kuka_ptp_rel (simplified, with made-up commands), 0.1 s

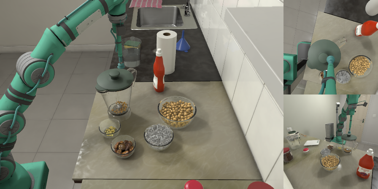R joints 61 31 5 32 -62 150 41, 340 -510 1263, -1 2 -100, 27 -96 -2, 40. Torso joints 526. Camera -538 -492 1809, 77 -9 -63, -14 -99 -3

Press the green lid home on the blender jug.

PTP_REL {A1 -0.26, A2 -3.23, A3 2.47, A4 1.78, A5 1.74, A6 -2.21, A7 2.00}
